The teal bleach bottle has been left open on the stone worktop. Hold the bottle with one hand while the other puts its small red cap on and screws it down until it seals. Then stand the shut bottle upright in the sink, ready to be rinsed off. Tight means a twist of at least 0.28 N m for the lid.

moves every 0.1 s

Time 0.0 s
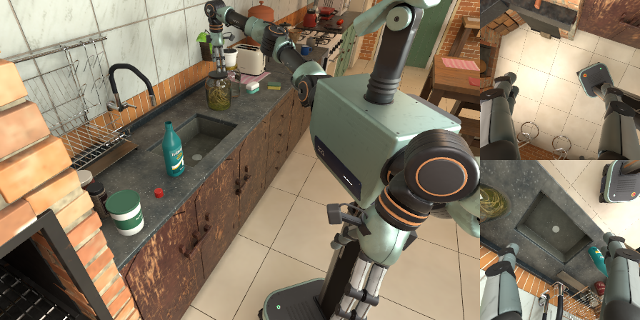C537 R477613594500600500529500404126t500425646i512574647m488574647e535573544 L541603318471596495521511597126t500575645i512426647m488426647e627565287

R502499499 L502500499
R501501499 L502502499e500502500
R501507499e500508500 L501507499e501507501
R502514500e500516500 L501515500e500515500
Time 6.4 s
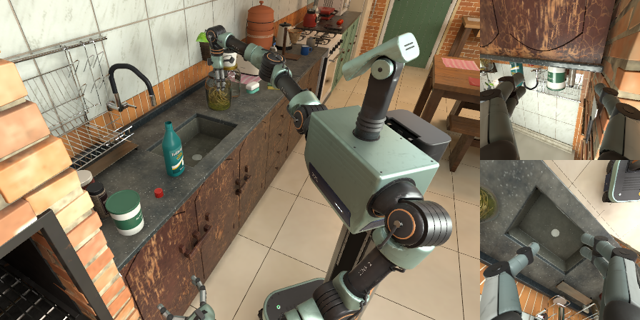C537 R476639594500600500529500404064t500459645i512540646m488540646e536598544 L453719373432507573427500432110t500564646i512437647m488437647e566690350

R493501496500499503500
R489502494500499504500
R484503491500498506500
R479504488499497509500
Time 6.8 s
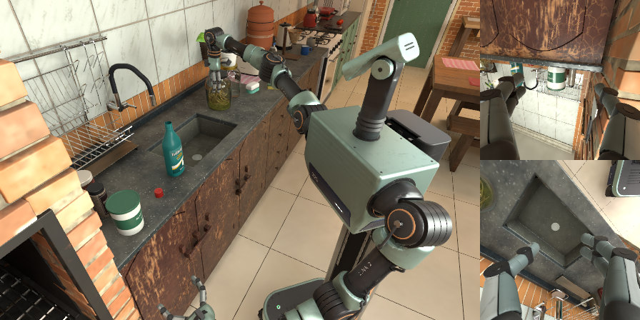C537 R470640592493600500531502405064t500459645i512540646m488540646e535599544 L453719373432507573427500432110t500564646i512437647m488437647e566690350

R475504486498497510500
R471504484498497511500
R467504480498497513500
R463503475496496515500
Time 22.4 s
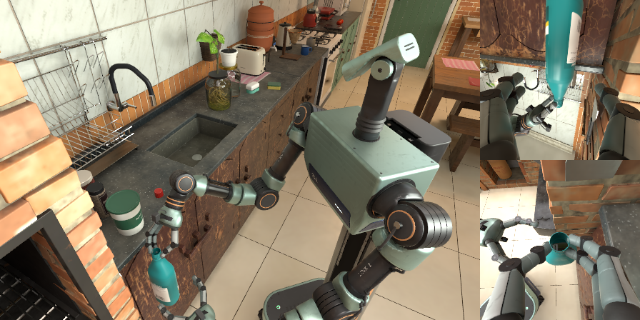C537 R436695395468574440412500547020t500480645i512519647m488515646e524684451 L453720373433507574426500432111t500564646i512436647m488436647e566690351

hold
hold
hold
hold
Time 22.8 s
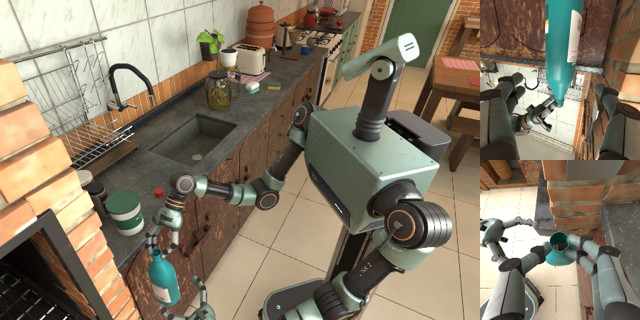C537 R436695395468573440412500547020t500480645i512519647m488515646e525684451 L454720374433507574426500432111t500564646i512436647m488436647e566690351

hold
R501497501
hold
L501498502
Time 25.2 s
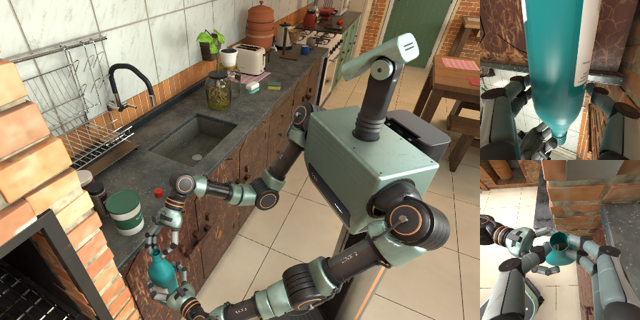C537 R436695395468573440412500547020t500480645i512519647m488515646e525684451 L436722392433507574426497433074t500549645i512458647m488458647e544677356

Lt500496500i500505500m500505500
Lt500496500i500505500m500505500
Lt500501500i500501500m500505500
Lt500496500i500503500m500503500
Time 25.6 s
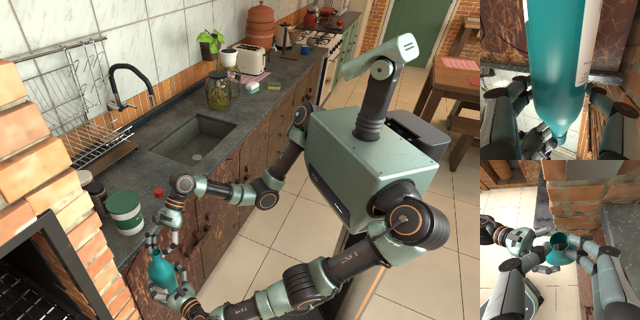C537 R436695395468573440412500547020t500480645i512519647m488515646e525684451 L436722392433507574426497433070t500548645i512460647m488461647e544677356

Lt500486499i500509499m500509499
Lt500476497i500516497m500515497
Lt500475496i500518497m500518497
Lt500474496i500520497m500520497
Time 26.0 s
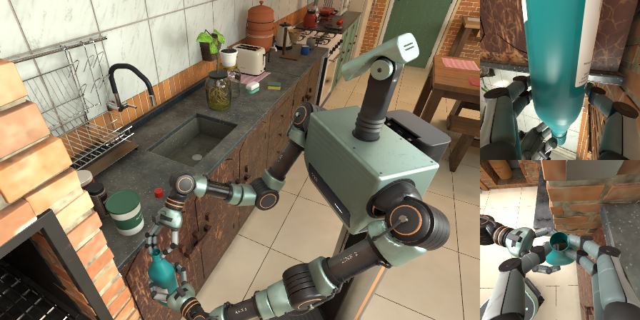C537 R436695395468573440412500547020t500480645i512519647m488515646e525684451 L436722392433507573426497433066t500545645i512462646m488462646e544677356

hold
R502497501500500501500 L503497500
hold
Rt500520491i500480491 L503497500
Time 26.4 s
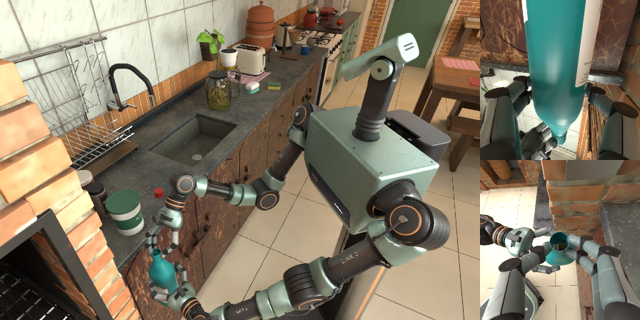C537 R436695395468573440412500548020t500480645i512519647m488515646e525684451 L436722392432507573426497432066t500545645i512462647m488462647e545678356

hold
hold
R501499500t500516494i500485494m500489496
Rt500506499i500495499m500496499
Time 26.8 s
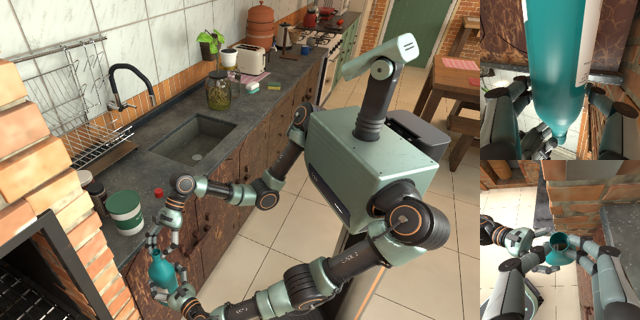C537 R436695395468573440412500548020t500480645i512519646m488515646e525684451 L437722392433507573426498432066t500545645i512462647m488463647e545678356

Rt500499500i500501500m500501500
Rt500498500i500502500m500502500
Rt500497499i500503500m500504500
Rt500497499i500504500m500505500
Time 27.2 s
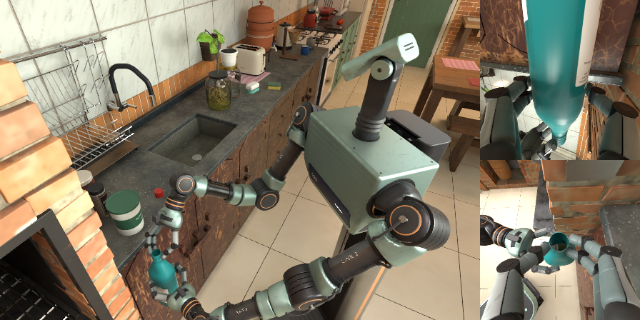C537 R436694395468573440412500548026t500476646i512521647m488517646e525684451 L437723392433507574426498433066t500545645i512462647m488463647e545678356

Rt500488500i500512500m500516500
Rt500481500i500519500m500522500
R502499500i500517500m500520500
Rt500490500m500513500
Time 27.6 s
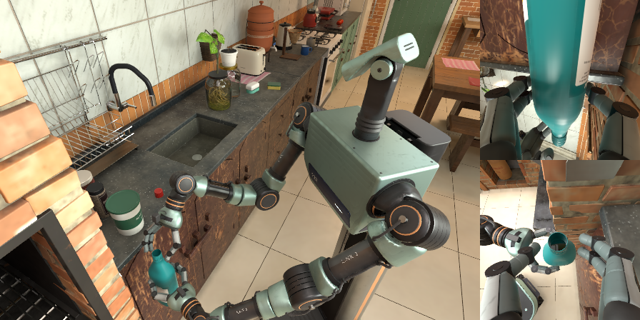C537 R436694395467573440412500548063t500459645i512539647m488538647e525684451 L437723392433507574426498433066t500545645i512462647m488463647e545678356

hold
hold
R502497502
R504492508501499500500
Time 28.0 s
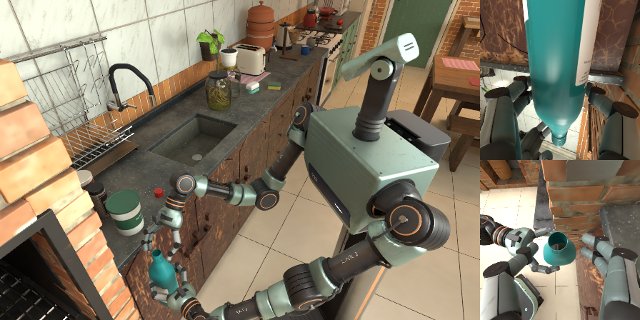C537 R436694395468573440412500547068t500457646i512542647m488542647e525684451 L437722392433507574426498433066t500545645i512462647m488463647e545678356

R506486516503497501500
R508487528508490504500
R509494538514483506500
R508503547519476507500
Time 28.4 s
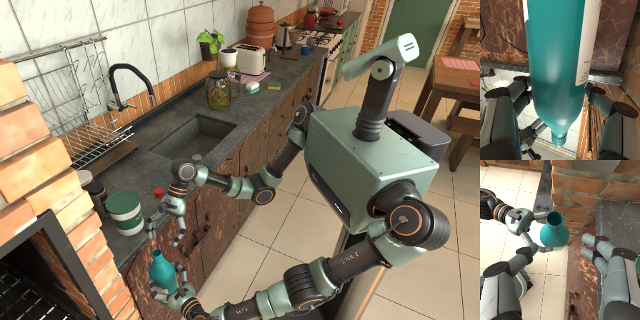C537 R439691408473580446406489531068t500457646i512542647m488542647e522684457 L437722392433507574426497433066t500545645i512462647m488463647e545678356

R505508551521472508500
R502509554521471509500
R499506558521471509500
R497502559520473509500 L502500498499499500500
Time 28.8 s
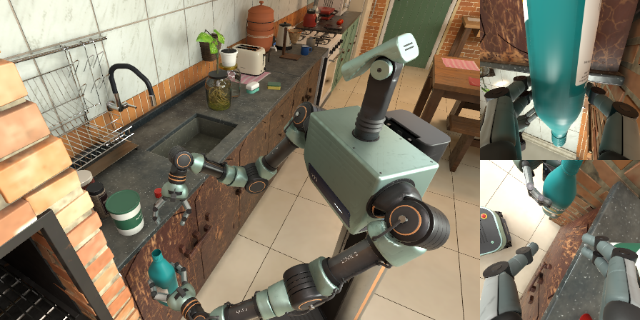C537 R440695427480590460403475492068t500457646i512542647m488542647e517683471 L437722392433507574426498433066t500545645i512462647m488463647e545678356

R493499560518474510500 L502504495498497499500
R488496559517474510500 L502507493498496498500
R483494556516475509500 L502507493498496498500
R477493553516476507500 L502506494497496499500
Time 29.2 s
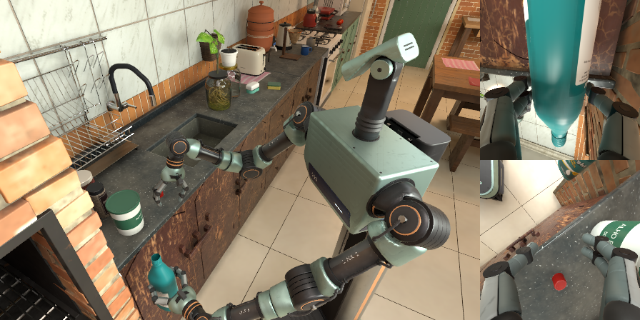C537 R434694455480595477420471448068t500457646i512542647m488542647e513678486 L436726389429511570430497429066t500545645i512462647m488463647e546679356

R472494549515476504500 L502504495498497499500
R471493543513478502500 L502501497499498499500
R473493537512480501500
R478493529510483500500
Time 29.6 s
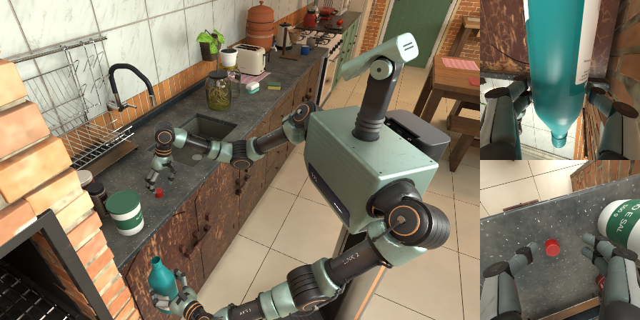C537 R422692473483598489441481422068t500457646i512542647m488542647e505668491 L436728388428513568431497427066t500545645i512462647m488463647e548680356

R483493523509486500500
R489494516507490500500
R493495511505494500500
R497496505503497501500
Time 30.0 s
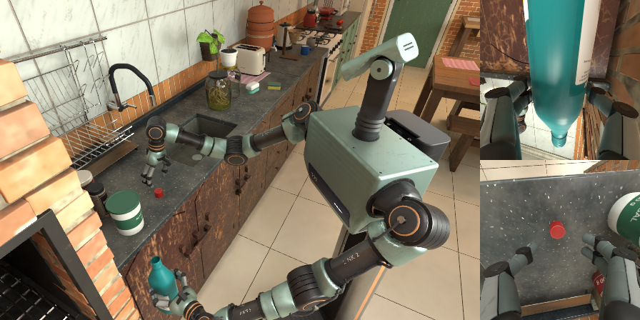C537 R417691479485599494451488414068t500457646i512542647m488542647e500663489 L436728388428513568431497427066t500545645i512462647m488463647e548680357

hold
hold
hold
hold
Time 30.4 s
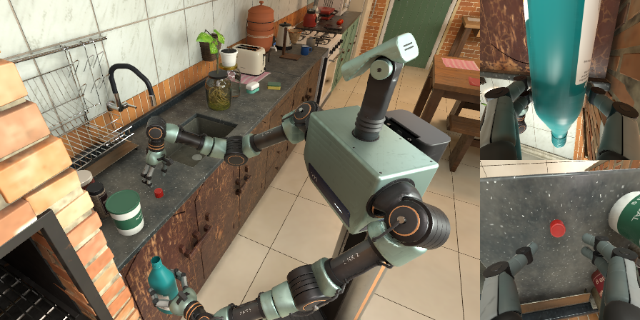C537 R417690479485599495452488413068t500457646i512542647m488542647e500662489 L436728388428513568431497427066t500545645i512462647m488463647e548680357

hold
hold
L501496499
hold
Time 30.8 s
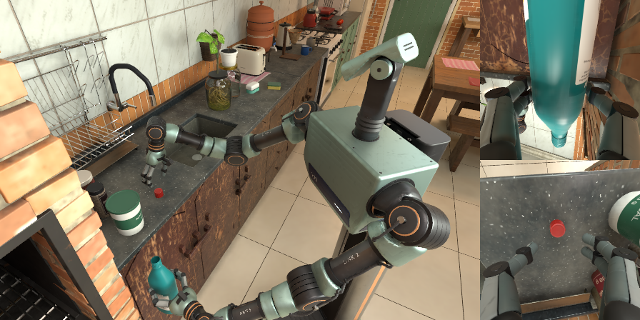C537 R417690479484599495451488413068t500457646i512542647m488542647e500662489 L436728388428513568431497427066t500545645i512462647m488463647e548680357

hold
L502497499
hold
R502500500t500504500i500496500m500496500
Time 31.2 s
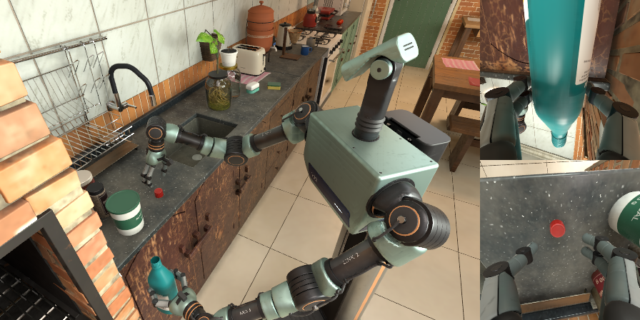C537 R417690479484599495451488413068t500457646i512542647m488542647e500663489 L436728388428513568431497427066t500545645i512462647m488463647e548680356

R501509500501500497500t500505500i500495500m500495500
R500519499502500495500t500505500m500495500
R499526498502500493500t500505500i500495500m500495500
R500529498502500493500t500505500i500495500m500495500
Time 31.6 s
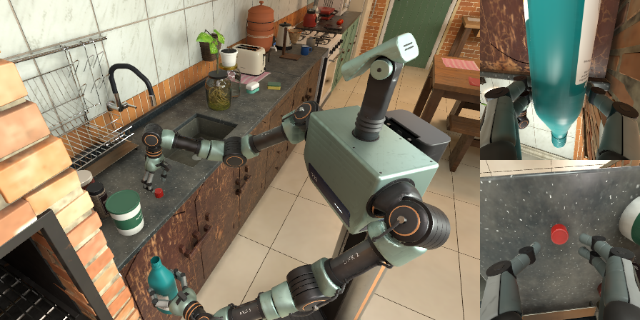C537 R416698479491600497451493413058t500462646i512537647m488537647e498662486 L436728388428513568431497427066t500545645i512462647m488463647e548680356

R500526499502500494500t500505500i500495500m500495500
R501521499502500495500t500505500i500495500m500495500
R501515499502500497500t500505500i500494500m500495500
R502509499501500498500t500505500i500494500m500495500
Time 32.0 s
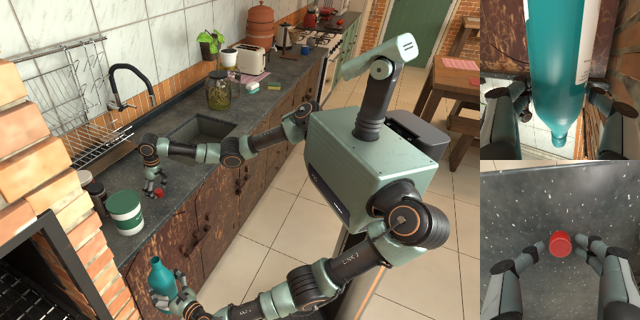C537 R416708479499600499451499413046t500468646i512531647m488531647e496659482 L436728388428513568431497427066t500545645i512462647m488463647e548680356

R502504499t500505500i500494500m500495500
Rt500505500i500494500m500495500
Rt500505500i500494500m500495500
Rt500505500i500494500m500495500
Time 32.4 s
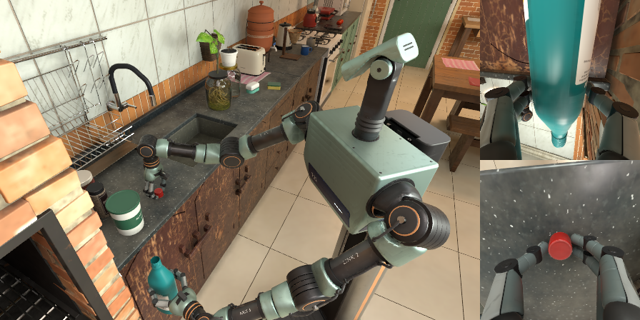C537 R416709479500600500451500413034t500474646i512524647m488526647e496659481 L436728388428513568431497427066t500545645i512462647m488463647e548680356

Rt500505500i500494500m500495500
Rt500501500i500499500m500495500
Rm500495500
Rt500502499i500497499m500499500
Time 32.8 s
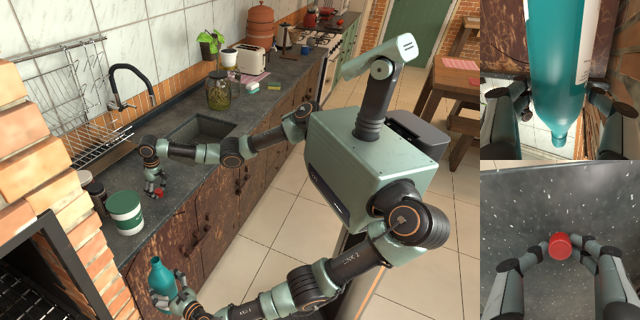C537 R416709479500600500451500413030t500475646i512523647m488521647e496659481 L436728388428513568431497427066t500545645i512462647m488463647e548680356

Rt500508498i500493498m500497499
Rt500513496i500490497m500494497
hold
Rt500511497m500493498
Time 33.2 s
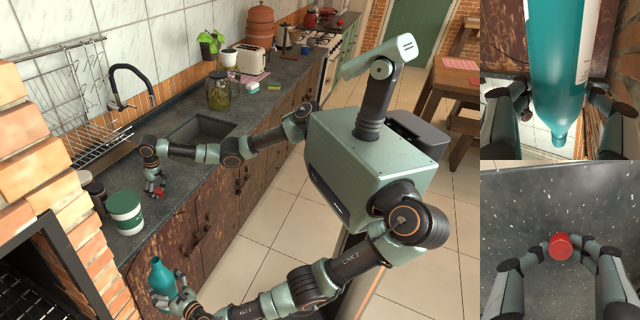C537 R416709479500600500451500413027t500477645i512522647m488521646e496659481 L436728388428513568431497427066t500545645i512462647m488463647e548680356

Ri500490497
hold
R502496500m500492498
R501486500499500503500i500489497
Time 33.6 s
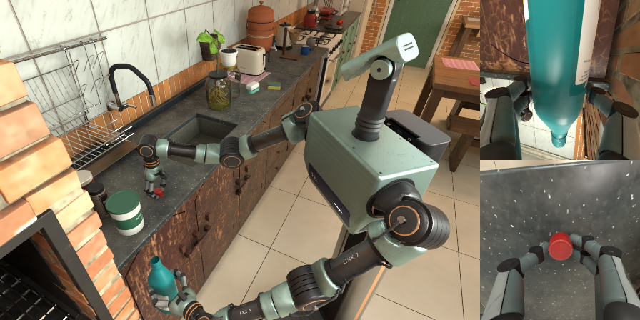C537 R416709479500600500451500413027t500477646i512522647m488521647e496659482 L436728388428513568431497427066t500545645i512462647m488463647e548680356

R501474499498499506500t500512496
R505465492497493509500
R511464482495486511500
R519478468494475511500t500513495i500489496m500491497
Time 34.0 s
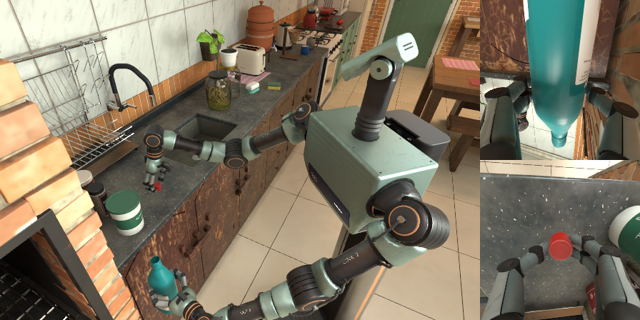C537 R417696474486599493463489408027t500477646i512522647m488520647e500663486 L436728388428513568431497427066t500545645i512462647m488463647e548680356

R524495457495466509500t500514495i500488496m500490497
R527505447495461508500
R527507443495461507500
R526504442495463507500
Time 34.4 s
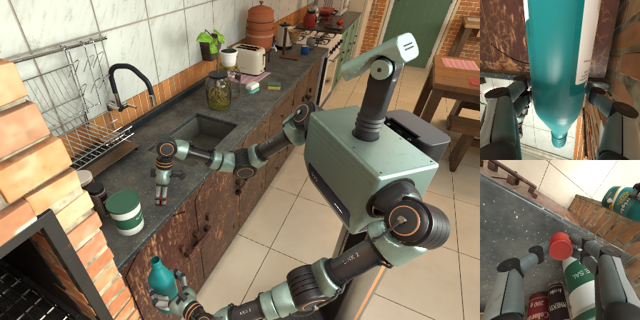C537 R427698453483596478517481403027t500477645i512522647m488520646e508673483 L436728388428513568431497427066t500545645i512462647m488463647e548680356

R523499440495466507500
R518492439495469507500
R512487438496470507500
R505481439497471507500
